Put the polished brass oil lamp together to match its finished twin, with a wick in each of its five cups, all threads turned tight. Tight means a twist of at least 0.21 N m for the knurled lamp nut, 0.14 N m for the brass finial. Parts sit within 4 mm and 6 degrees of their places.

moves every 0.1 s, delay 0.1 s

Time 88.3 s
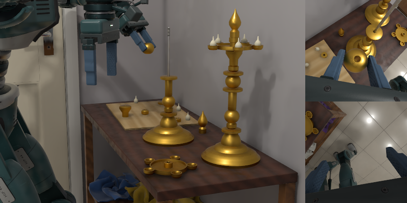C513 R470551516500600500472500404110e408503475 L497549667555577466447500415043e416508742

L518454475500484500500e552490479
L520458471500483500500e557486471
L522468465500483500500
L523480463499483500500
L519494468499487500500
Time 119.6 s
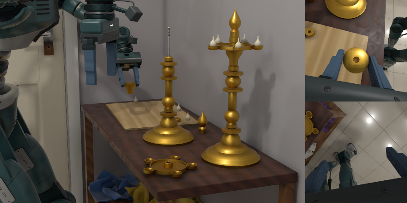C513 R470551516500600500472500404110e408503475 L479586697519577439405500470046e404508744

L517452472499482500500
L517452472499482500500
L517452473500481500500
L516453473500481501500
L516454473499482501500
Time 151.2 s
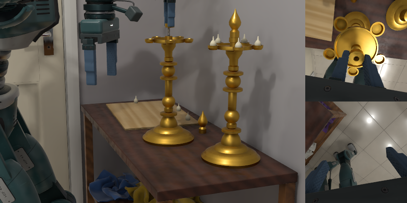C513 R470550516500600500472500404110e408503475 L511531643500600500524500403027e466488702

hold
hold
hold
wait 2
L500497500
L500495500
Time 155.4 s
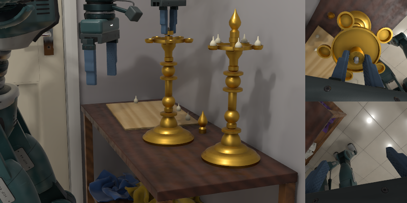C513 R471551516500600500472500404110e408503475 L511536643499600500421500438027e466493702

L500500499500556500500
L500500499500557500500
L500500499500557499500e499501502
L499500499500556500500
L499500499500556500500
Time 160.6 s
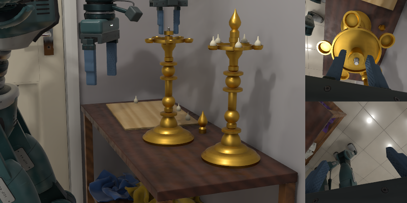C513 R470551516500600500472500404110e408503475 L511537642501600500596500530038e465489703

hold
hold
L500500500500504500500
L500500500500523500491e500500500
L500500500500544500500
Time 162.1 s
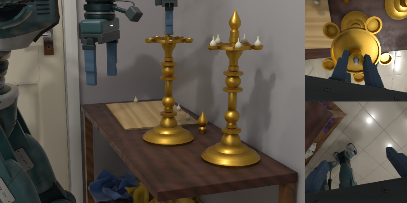C513 R471551516500600500472500404110e408503475 L511537642499600500488500401027e466492702

L499500501500557500500e500500500
L499500502500556500500
L499500502500557500500
L500500502500557500500
L500500502500557500500e499501502
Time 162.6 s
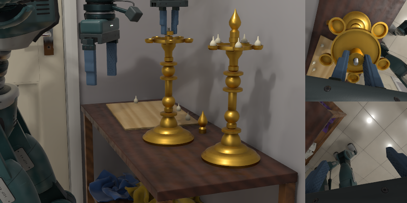C513 R471551516500600500472500404110e408503475 L511537642499600500408500460027e467494702

L500500502500556499500
L500500502500556499500
L500500502500557500500
L501500502500557500500e498501503
L501500502500557499500
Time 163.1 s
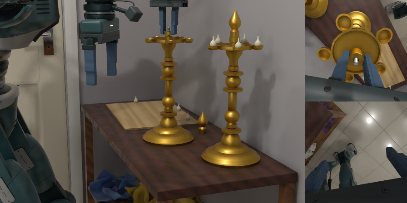C513 R470551516500600500472500404110e408503475 L511537642500600501419499559027e467495702

L501500502500556499500
L501500502500557499500
L501500502500557499500e499499502
L501500501500553500511
L501500501500533500500
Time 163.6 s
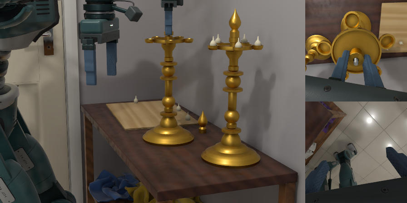C513 R470551516500600500472500404110e408503475 L511537642500600501511499599027e467496702

L501500500499512499500
L500500500499502499500
L500500500500497500500
L500500500500478500500
L500500500500457500500
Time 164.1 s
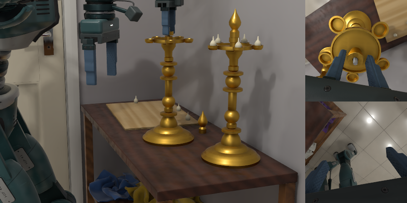C513 R470550516500600500472500404110e408503475 L511537643500600500538500593038e467496702

L500500500500446500500e499497501
L500500500500445501500
L500500500500445501500
L500500500500445500500
L500500500500445500500e499496501
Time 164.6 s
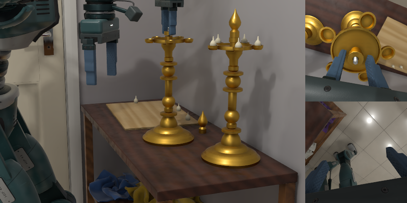C513 R470551516500600500472500404110e408503475 L511537643500600500451500587038e467496702

L500500500500445500500
L500500500500445500500
L500500500500446500500
L500500500500446501500e500496499
L500500500500445501500
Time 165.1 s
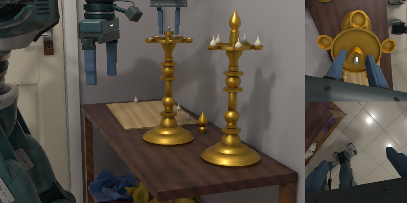C513 R470551516500600500472500404110e408503475 L511537643500600501400500505038e467495702

L500500500500445500500
L500500500500445500500
L500500500499445500500e499495501
L500500500499444500500
L500500500500445500500
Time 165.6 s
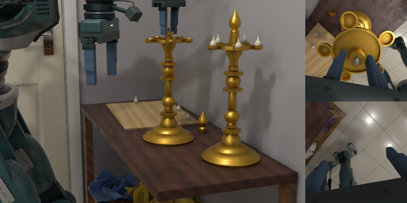C513 R470551516500600500472500404110e408503475 L511537643499600500442500418038e466493702

L499500500500445501500
L500500500500445501500
L500500500500445500500e498495502
L500500499500445500500
L500500500500445500500
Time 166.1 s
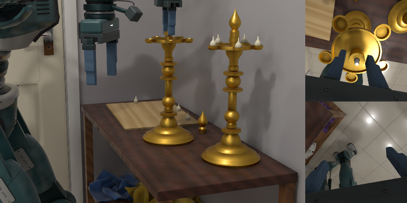C513 R470550516500600500472500404110e408503475 L511537643500600500538500408038e466492703

L500500500500445500500
L500500500500445500500e499494500
L500500500500445500500
L500500500500449500500
L500500500500468500500
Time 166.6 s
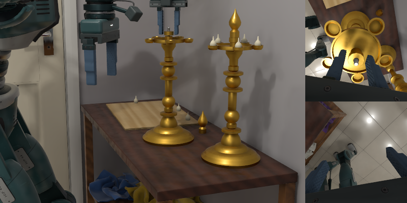C513 R470550516500600500472500404110e408503475 L511537643501600500599500484038e465489703

L500500500499488500500
hold
L500500500500500500500
hold
L500500500500500500483
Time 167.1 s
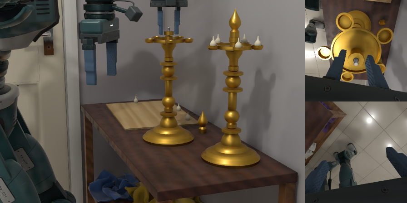C513 R470551516500600500472500404110e408503475 L511537643501600499599499512038e465489703

hold
hold
hold
L500500500500504500500
L500500500500522500500
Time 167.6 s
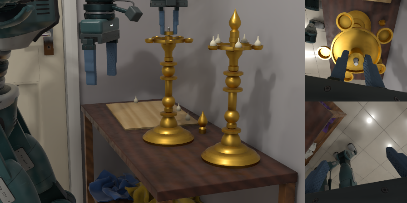C513 R470551516500600500472500404110e408503475 L511537643501600499599499512029e465489703

L500500500500542500490e501502499
L500500500500552500500
L500500500500554500500
L500500500500555499500e500503501
L500500500500555499500
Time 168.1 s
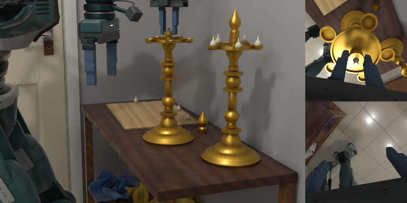C513 R470551516500600500472500404110e408503475 L511537642500600499583500445029e466491703

L499500500500554499500
L499500501500554500500e500501500
L499500501500555500500
L499500501500555500500
L499500501500554500500
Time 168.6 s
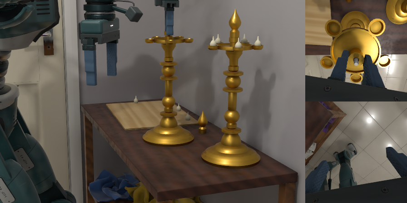C513 R470551516500600500472500404110e408503475 L511537642500600500499500400029e466492702

L499500501500554500500e500501500
L499500501500554499500
L499500502500555499500
L500500502501555500500
L500500502501554500500e500500500
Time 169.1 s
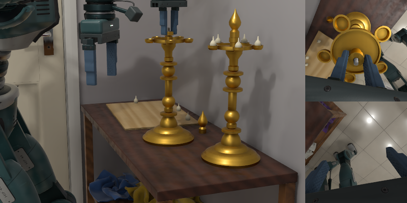C513 R470551516500600500472500404110e408503475 L511537642500600499415499447029e466494702

L500500502501554499500
L500500502500554499500
L500500502500554500500
L500500502501554499500e500499500
L501500502501555499500
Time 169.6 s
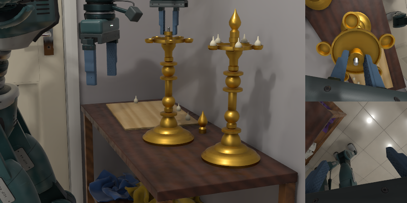C513 R470551516500600500472500404110e408503475 L511537642499600500409499542029e467496702

L501500502500555499500
L501500502500554500500
L501500502500554499500e499500502
L501500502500554499500
L501500501500554499500
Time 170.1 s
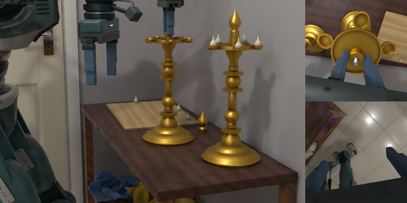C513 R470551516500600500472500404110e408503475 L511537642500600500486500599029e467496702

L501500501500554500500
L501500501500551499510e500498500
L501500501500532499509
L500500500500512500500
hold
